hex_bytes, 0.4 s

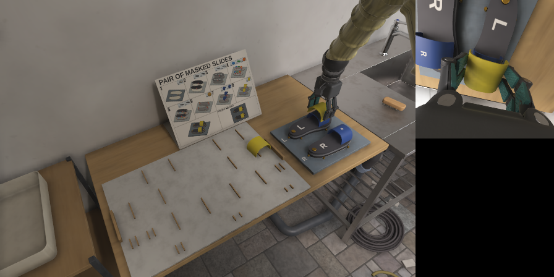R 415 754 875, 0 100 0, -47 0 88, 75. Base. Camera 853, -5 71 70, 100 7 0

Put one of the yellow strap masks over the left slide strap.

8008059088008008005DB800800800
